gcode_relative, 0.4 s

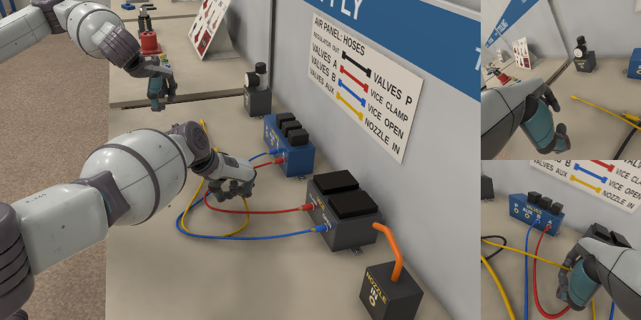R 793 -271 30, 3 17 -99, 99 -12 0, 0, tips 23 49 132, 29 62 134, 9 56 78. L 728 122 121, 9 -8 -99, -66 -75 0, 16, tips 24 -32 134, 26 -83 135, 9 -54 93. Base. Camera 515 -1001 678, 31 77 -56, 92 -38 -1

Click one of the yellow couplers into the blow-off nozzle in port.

T2 G91 G1 X14.8 Y-80.3 Z-49.7 A-1.4 B-1.5 C10.8 S15.8
T2 M100 (thumb) -0.1 1.3 -1.0
T2 M100 (index) 0.0 0.5 0.4
T2 M100 (middle) -0.2 -0.1 -0.2
